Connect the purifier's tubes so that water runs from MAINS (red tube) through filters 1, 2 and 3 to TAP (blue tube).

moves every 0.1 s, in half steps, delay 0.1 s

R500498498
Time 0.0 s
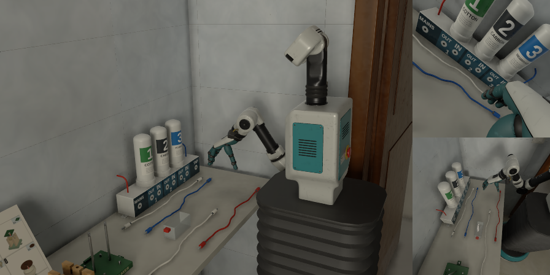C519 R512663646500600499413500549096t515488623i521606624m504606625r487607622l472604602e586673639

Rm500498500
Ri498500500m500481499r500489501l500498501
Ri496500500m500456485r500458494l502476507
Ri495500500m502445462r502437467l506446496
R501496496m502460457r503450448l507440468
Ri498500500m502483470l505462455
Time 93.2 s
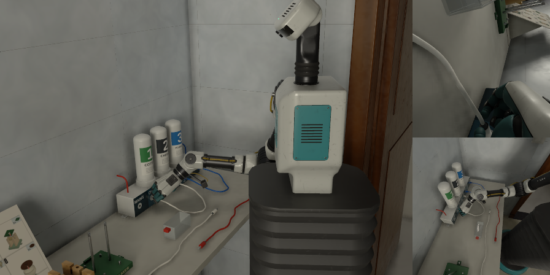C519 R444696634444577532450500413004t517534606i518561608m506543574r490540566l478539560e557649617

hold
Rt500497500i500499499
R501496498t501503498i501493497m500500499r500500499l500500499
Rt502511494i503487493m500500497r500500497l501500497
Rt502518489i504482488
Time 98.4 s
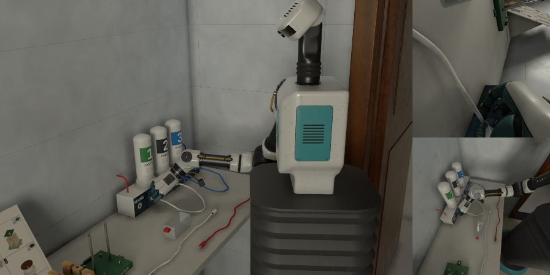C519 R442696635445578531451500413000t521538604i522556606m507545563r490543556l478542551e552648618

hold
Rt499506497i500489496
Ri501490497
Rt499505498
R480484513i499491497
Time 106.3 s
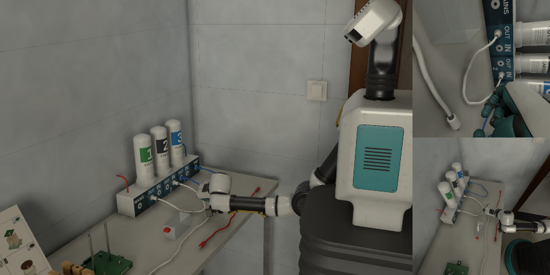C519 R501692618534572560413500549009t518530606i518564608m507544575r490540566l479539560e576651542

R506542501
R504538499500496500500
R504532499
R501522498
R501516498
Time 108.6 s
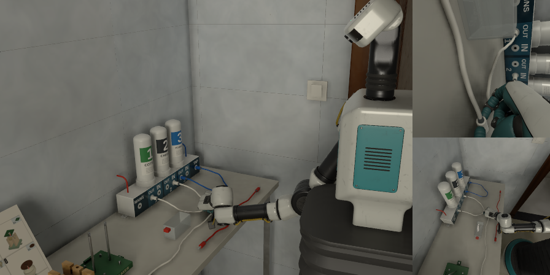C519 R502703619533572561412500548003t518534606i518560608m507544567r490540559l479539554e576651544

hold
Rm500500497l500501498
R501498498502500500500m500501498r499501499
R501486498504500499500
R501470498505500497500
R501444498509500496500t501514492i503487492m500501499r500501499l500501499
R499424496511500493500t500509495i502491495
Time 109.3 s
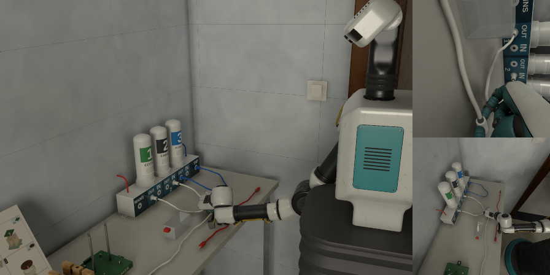C519 R502701619534571562412500548003t518534606i518559608m507545563r490542557l478541551e577651543

R501404496515500492500t500506497i501493497r500501499
R501390498519498492500i499493496
R509386502519492492500
R516394509517484492500r500501500
R526420515511474493500
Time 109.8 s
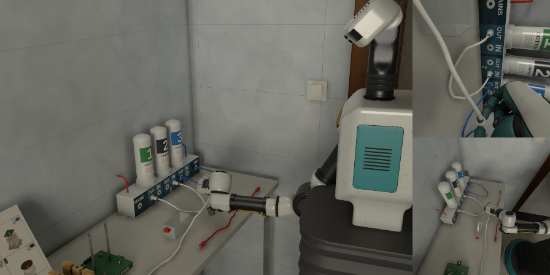C519 R502680619536561570411500546004t518534606i518559608m507546563r490543556l478542551e577652540

R534448521507466496500
R538470524504462499500
R538480522502460500500
R538484522502460500500
R536484520500460500500
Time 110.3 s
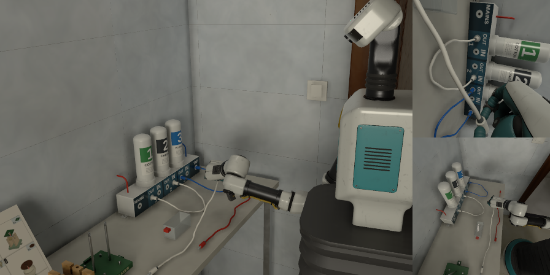C519 R509668624518556581402500522004t518534606i518559608m507546563r490543556l478542551e591656544

R536484520500462500500
R534484521500464500500
R531488517500468500500
R524490513500474500500
R513492505500484500500
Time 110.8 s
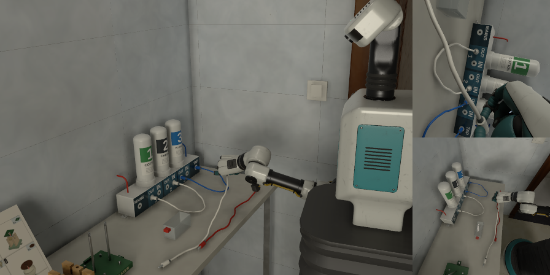C519 R516665629493556583400500492004t518534606i518559608m507546563r490543556l478542551e610655558

R504494501
hold
hold
hold
hold
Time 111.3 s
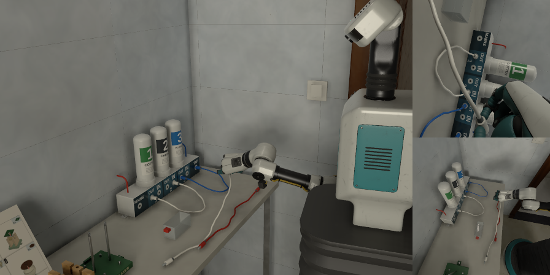C519 R517664630487556582401500484004t518534606i518559608m507546563r490543556l478542551e616653562

R500498498
hold
R498498499
hold
R500498498
hold
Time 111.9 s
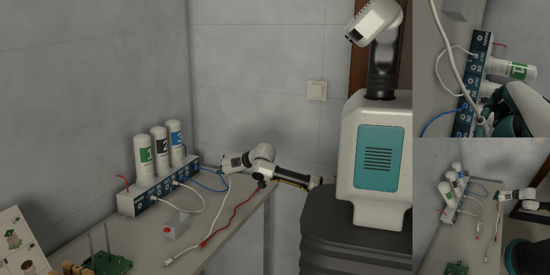C519 R517665631487556582401500485004t518534606i518559608m507546563r490543556l478542551e615653562

B502497500
B507491500
B514481500
R497502505498500500500 B522470500
B528461500
B534454500
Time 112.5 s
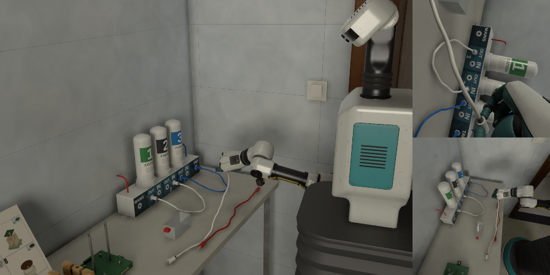C519 R515664637487555582401500485004t518534606i518559608m507546563r490543556l478542551e613653570

B537449500
B540446501
B540445501
B540445501
B537449500
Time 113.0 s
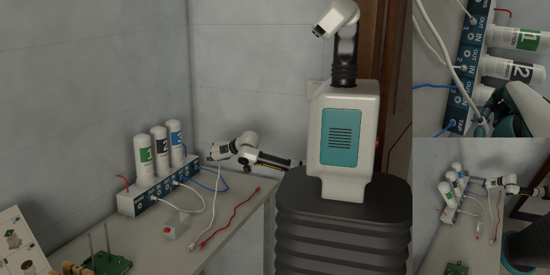C519 R506665669487556582401500484004t518534606i518559608m507546563r490543556l478542551e604653601

B533455500
B528462500
B522470501
B515480500
B507490500
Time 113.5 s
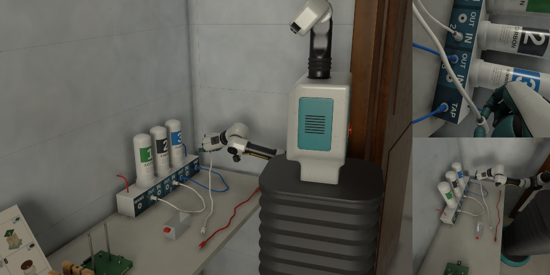C519 R498665696487556582401500484004t518534606i518559608m507546563r490543556l478542551e597653627

hold
hold
hold
hold
hold
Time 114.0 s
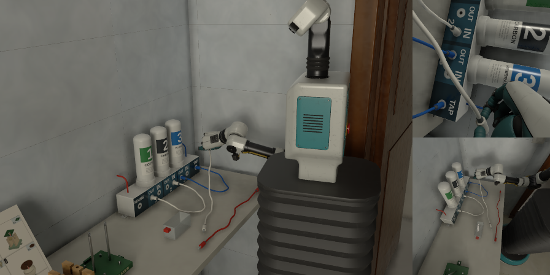C519 R497664697487556582401500484004t518534606i518559608m507546563r490543556l478542551e596653630

R506498507500492500500
R515492511500482500500
R526488515500472500500
R529486518500466500500
R519492512500462500500
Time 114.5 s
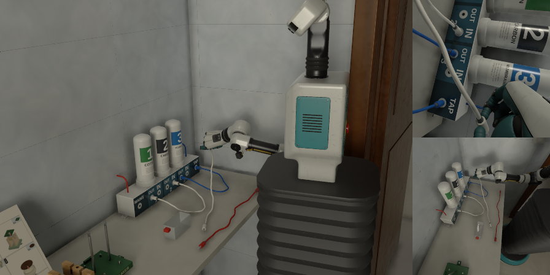C519 R499664700479556580403500475004t518534606i518559608m507546563r490543556l478542551e603649637

R505498505498460500500
R488508491496458501500
R475514481494458501500t500507497i502492495
R465516473494458501500t500506497i502493496
R460518470494458501500t500508496i502491495
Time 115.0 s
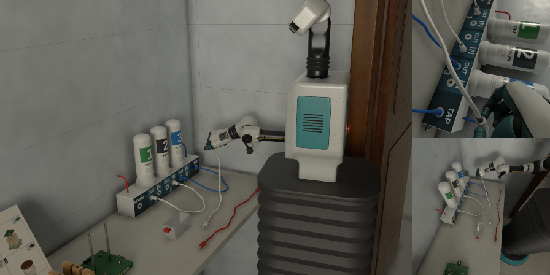C519 R499665700455557569416499446004t518534606i518559608m507546563r490543556l478542551e614636651

R460520468494458501500t500509496i501490494
R460522468492458500500t501511495i502488493
R458532471491460498500t501513494i502487492
R459544473489462496500t502514493i503486491
R462562478488470493500t502515492i503485490
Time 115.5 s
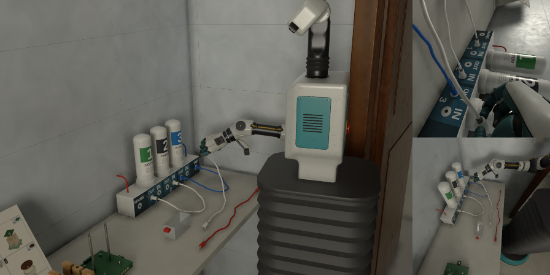C519 R489671693436560548438495422004t517534606i519559608m507546563r490543556l478542551e605635655

R468572487489478488500
R478576495490488484500t501513493i503487492
R484572502492494483500t501514492i503486491
R487558505492498485500t501515492i503485491
R483546506493500487500
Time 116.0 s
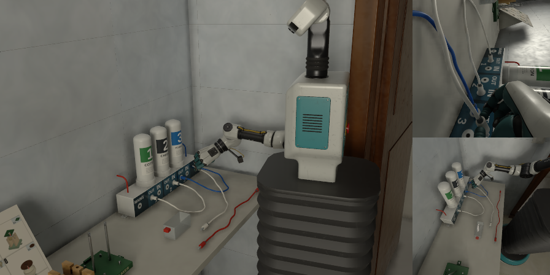C519 R482688691435569532451493413004t518534606i518559608m507546563r490543556l478542551e586640651

R481530508493500489500
R483518508496500491500t501511495i501489493
R489506505t501509496i501490494
Rt501506497i501493496
hold
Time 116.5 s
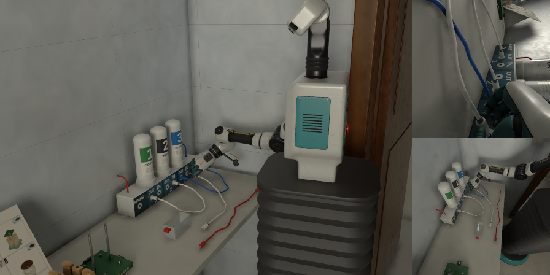C519 R478696693440575528451493413004t517534606i518559608m507546563r490543556l478542551e574639650

hold
hold
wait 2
R503494495
R503494493
hold
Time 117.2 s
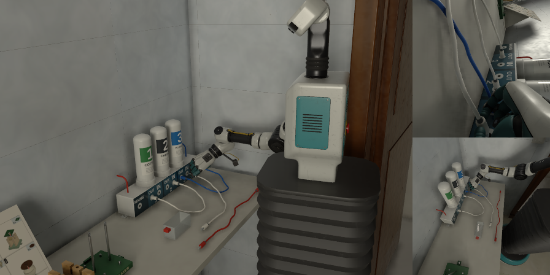C519 R478696693440575528450493413004t518534606i518559608m507546563r490543556l478542551e574639650

hold
hold
R497496497497496497500
R493496497496494493500
R487494499497494495500
R488496501
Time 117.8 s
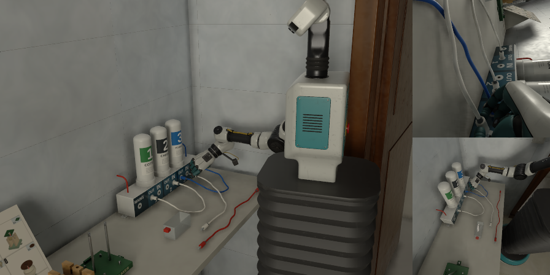C519 R478696692441577526452493413004t518534606i518559608m507546563r490543556l478542551e572638650

R490496502
R493494504
R495494503
R495494503
R496494501
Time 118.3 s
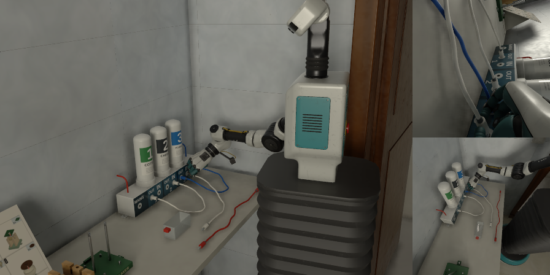C519 R475696693442578525453493412004t518534606i518559608m507546563r490543556l478542551e567636650

R496494501
Rt500507497
Rt500509496i502491494
R498494499t500511495i502490493
Rt500512494i502488493
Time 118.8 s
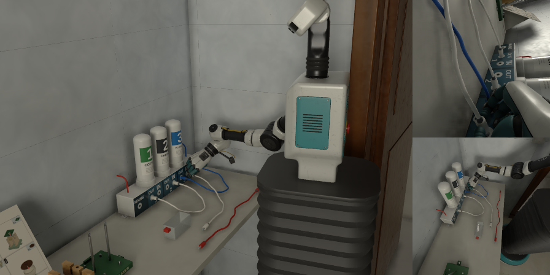C519 R475696694442578524453492412004t518534606i519559607m507546563r490543556l478542551e565635651

Rt501514493i503487492
Rt501515492i503485491
hold
hold
R496494499t501518491i503484490
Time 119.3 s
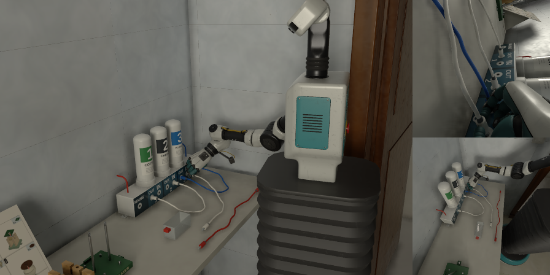C519 R475696694442578524453493412004t519534606i519559607m507546563r490543556l478542551e565635650

R494494501t501519489i503483488
R490492502i503482488
R489492507t501519489
R487492507
R486492509
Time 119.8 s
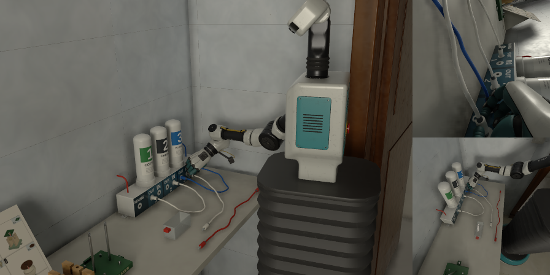C519 R474696694442578524453492412003t520534606i519559607m507546563r490543556l478542551e564634651

hold
hold
hold
R496494501t499515492i502486491
R500494498t500505498i501495498
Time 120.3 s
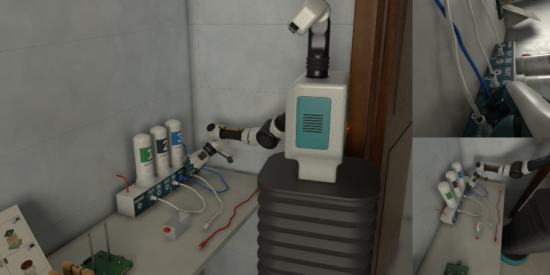C519 R473696695442578524453493412003t520534606i519559607m507546563r490543556l478542551e561633651

Rt500499500i500501500
Rt500496501i499503500
R501496496i499503500
R505496495
R522498489502504501500t500500499
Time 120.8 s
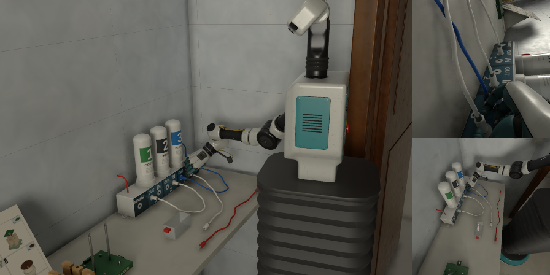C519 R473696695442578525453493412008t520531607i519562607m507546563r490543556l478542551e562634651

R537498483502506501500t499500499i500501500m500499503r500499502l500499501
R535500482500506502500t498500500i499501500m500499506r500500504l501498505
Ri499501500r500499504l500499504
Ri499501500m500500506r500497504l501498504
Rt499500500m499499505r500497504l501499504
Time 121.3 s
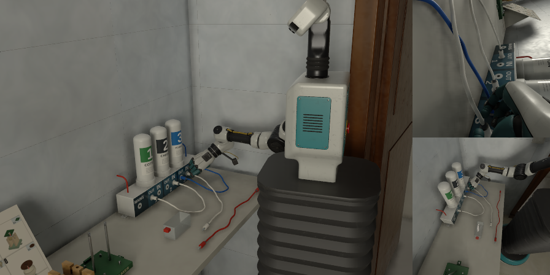C519 R478696693442577527450493414009t519530606i518563608m507544568r490542560l478540555e572639650

Rm499499505r500499504l501499504
Rm500500502r500501503
Rt500505500i501495500m500500502r500500503l500500502
R501494498m500500501
Ri501495500
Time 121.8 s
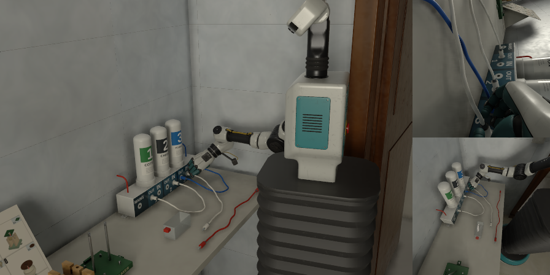C519 R478696693442577527450492414005t518533606i518562608m506543574r490540566l479539559e572639650

Ri500496500
hold
Rt500501500
Rt500500499i501498499
Rt500506496i501492496m500500498r500501498l500501498
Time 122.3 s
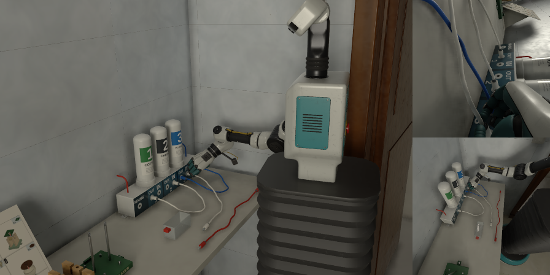C519 R478696693442577527450492414000t518536606i518557608m506543574r490540566l479539560e572639650

Rt501511493i502487493m500500497r500500497l501500497
Rm500500497r500500497l501501497
Rt501506497i501493496m500500497r500500497l501501497
R501496498t499502499i498497499m500500497r500500497
Rt499501500i497499500m500500497r500500497l500500498
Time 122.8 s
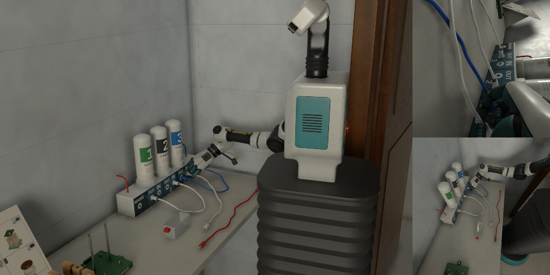C519 R478696693442577527450492414000t519537605i521554607m506543570r490540562l479540556e572639650

R498494499m500500497l500500498
R496494501m500501498r500501499
R493494504
R491492504t500501500m500500501l500500501
R485490508m500500502r499500501l500500502
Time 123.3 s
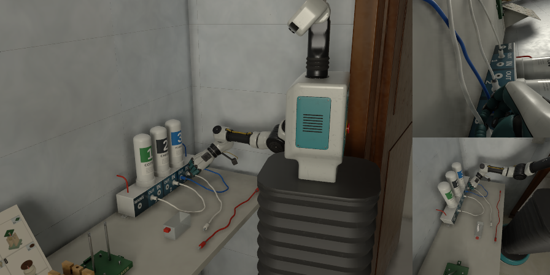C519 R477696693442577527450492414000t518536605i519555608m506544567r491541560l479540554e571638650

R483488508m500499503r499500502
R480488511502500501500i500498499r500500502l500500502
R476484514i500497499m500500502
R475482516t500503499i501496499m500501500l501500500
R473482517t500505498i501494498m500501498r500501498l501500498
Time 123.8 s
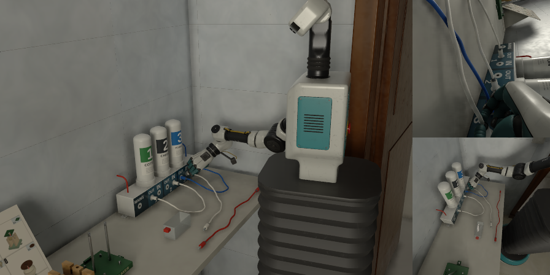C519 R477696693442577526451492413000t519536605i519556607m506543570r490541562l478540556e569637650

R473486517t499508497i501491497m500500497r500500497
Rt499509497m500500497r500500497l500500498
Rt500510496i502489496m500500497r500501497l500500498
R475484518t500511496m500500497r500501497l500501498
Rl500501498
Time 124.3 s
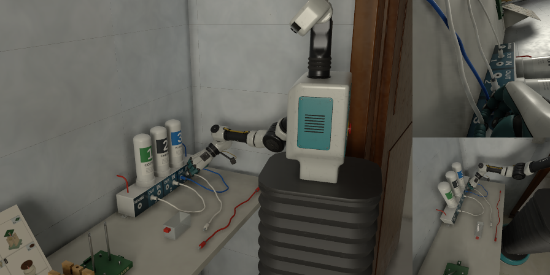C519 R476696693442577526451492413000t519536605i519555606m506544565r490542558l479540553e567636650

Rm500501498r499501498
R475484518
hold
Rt499509496i501490496l500501499
R482484512t499508497
R490488509i502491497
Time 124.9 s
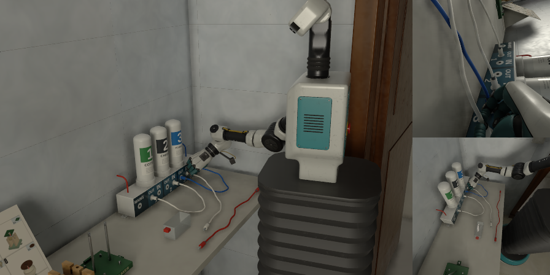C519 R475696693442577526451492413000t519537605i519556607m506545563r490543556l478541551e566636650

R495492505
R500494502t499507497
R504496499t499505498i500493497
R505496497t499503499i499495498
R507496496t499502499i499496498
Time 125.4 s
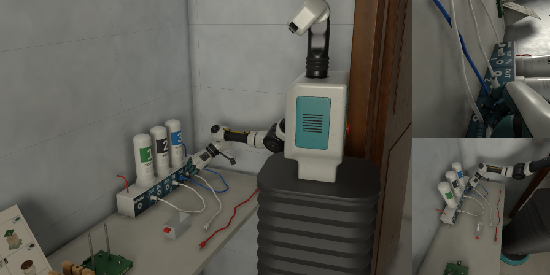C519 R476696694441576527450493413000t519537605i520555608m506545563r490543556l478542551e569637650

Rt499502499i500496498m500500501r500500501l501499501
Rt500501499m500499502r500499502l501499502
R503496497t500501500i501497499m500499504r500499503l501499503
Rm500499504r500499504l501499503
Rm500500504r500500502
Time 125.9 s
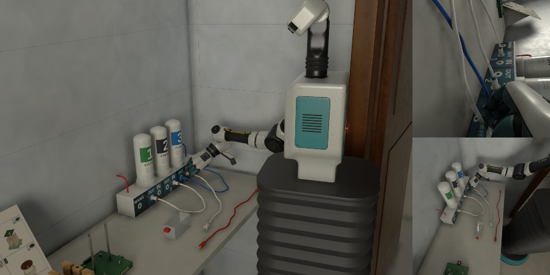C519 R476696693442576527450493414000t518536606i519556609m506544565r490542558l478541553e570638650

Rt500500499i500499499m500500503r500500502l500500502
R502496500t500497501i499504499m500500504r500500502l500500502
R500496500t500494501i499507499m500500505
R500494498t500494501i499507499m500500502r500500502l500500502
R501484496t500496500m500500502r500500502
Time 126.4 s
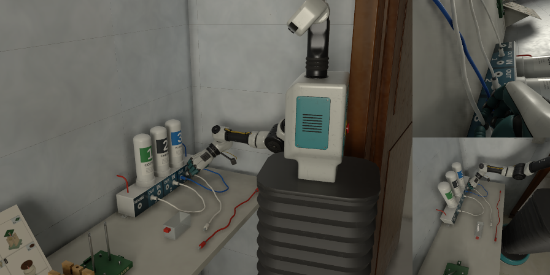C519 R476696694442577527450493414003t518533607i518559608m506544572r490542562l478540556e570638650

R503474495r500500502l500500502
R509460494r500500502
R514450491m500500501
R518448488r500499501l501499501
R518450488r500499501
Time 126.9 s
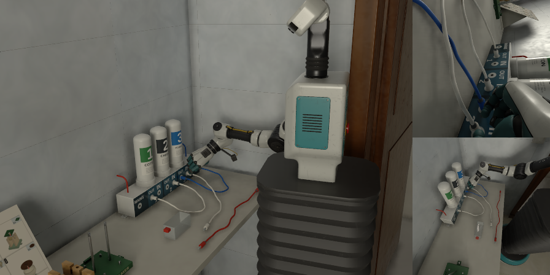C519 R477690693442577527450493414009t518530607i518564608m506544574r490542565l478540559e574638651

R512466489
hold
hold
hold
hold
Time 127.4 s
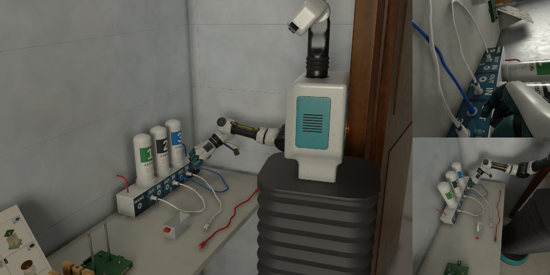C519 R480684691442577527450493414009t518530607i518564608m506543574r490541566l479539559e580639652

B499500502
B494500512
B486500527
B478500543
B472499557
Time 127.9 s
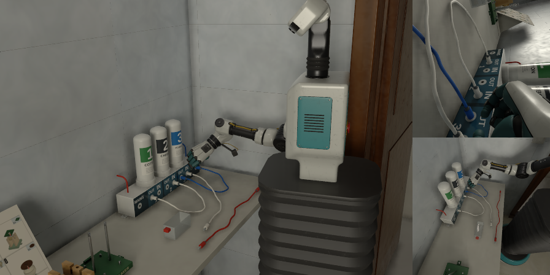C519 R477684688441577525453493412009t518530607i518564608m506543574r490541566l479539559e579639651

B467498567
B464498573
B463498576
B464498575
B467498568
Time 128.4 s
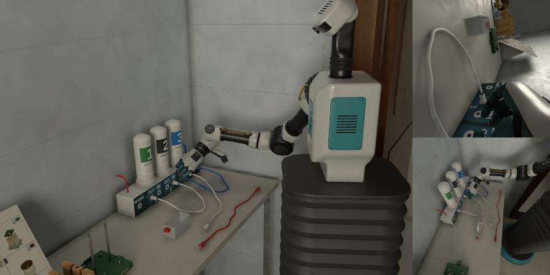C519 R465684656436576511475493403009t518530607i518564608m506543574r490541566l479539559e572638645

B471499558
B477499546
B485499531
B493500514
hold
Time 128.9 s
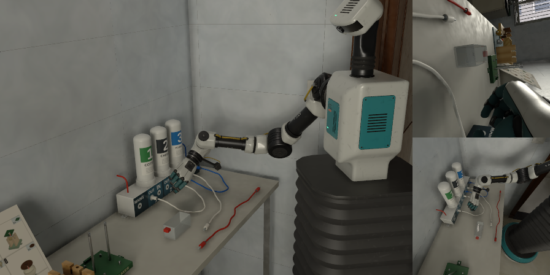C519 R462683629435576498494493400009t518530607i518564608m506544574r490541566l479539559e568639638

hold
hold
hold
hold
R513494487500492502500t500499500i500502500
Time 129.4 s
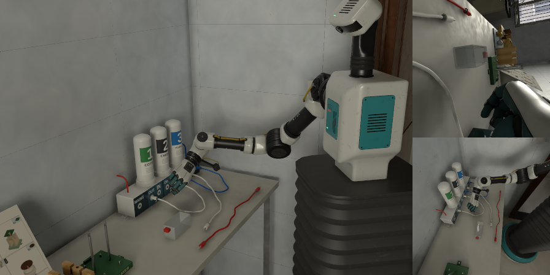C519 R461684628436577498494493400009t518530607i518564608m506544574r490541566l479539559e568639638

R524492472502482501500
R540492452503468503500
R555490436503456503500
R566490423503446503500
R571486416503444505500
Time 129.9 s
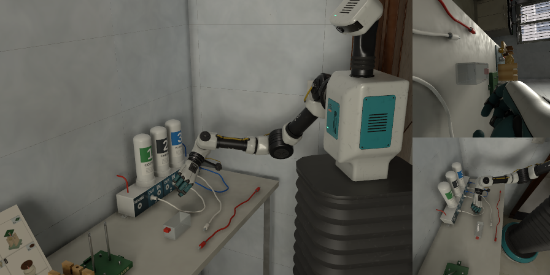C519 R467683621435575488512494401011t518529607i518566608m506544574r490541566l479539559e571640638

R573488415503442505500
R573488415501442506500
R569488416501440506500
R567492417501442504500
R559508429501450504500
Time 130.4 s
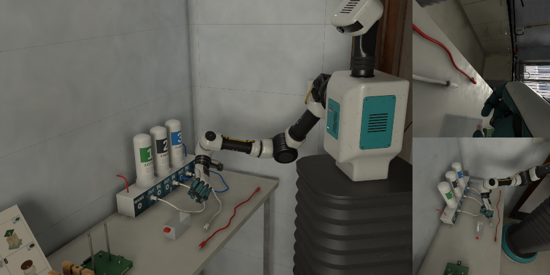C519 R484681600443573462555498416011t518529607i518566608m506544574r490541566l479539559e574643635

R548528444500462502500
R529544467500476502500
R513546485
R503532495
hold
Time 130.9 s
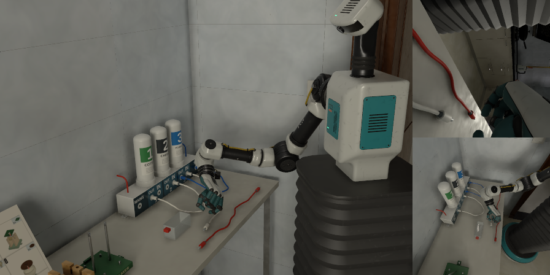C519 R493687589454572448576501435011t518529607i518566608m506544574r490541566l479539559e573648625

hold
hold
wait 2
R500498500
R498498500
hold
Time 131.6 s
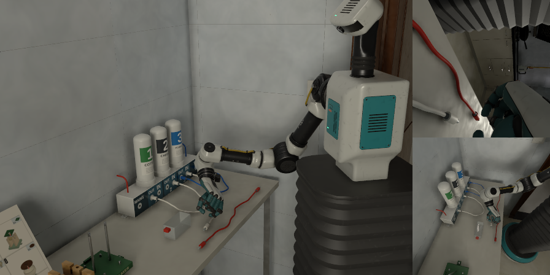C519 R493689589454572448576500435011t518529607i518566608m506544574r490541566l479539559e573648624

hold
hold
R502514500500502500500
R504532501
R505546503
R505544503500502500500
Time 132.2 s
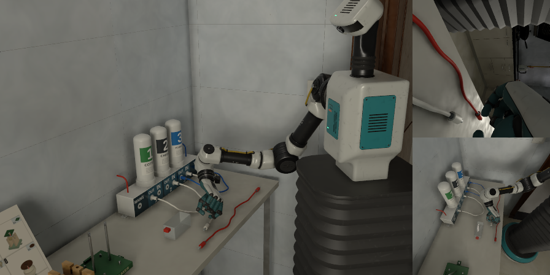C519 R493692589454572448575500434011t518529607i518566608m506544574r490541566l479539559e573648624

R502540501
R502534500
R501524498
R501516498
R502508500
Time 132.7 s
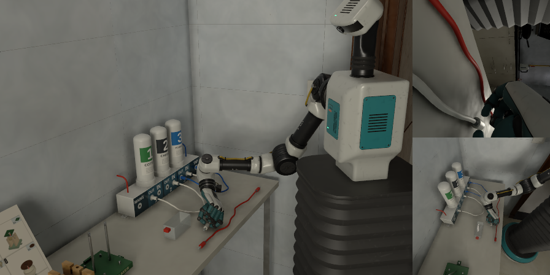C519 R493702589454572448575500433011t518529607i518566608m506544574r490541566l479539559e572649621

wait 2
Rt500499500
hold
R500498498t500505500i500495500
R499498496
R499498494i500495500
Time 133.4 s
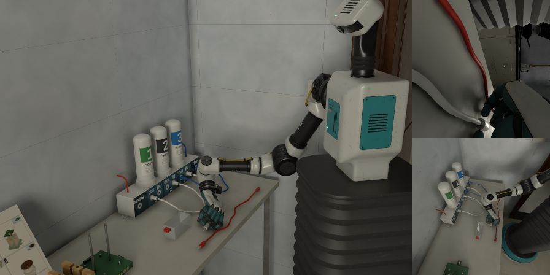C519 R493703590454572448575500433010t517529607i518565608m506544574r490541566l479539559e572649621

Rt500499500i500499500
Rt501503497i501495497m500500498r500500499l500500499
Rt502509494i502490494m500500497r500500497l500500497
Rt502514492i503486492m500500497
Rt501508497i502491496m500500497r500500497l501501497
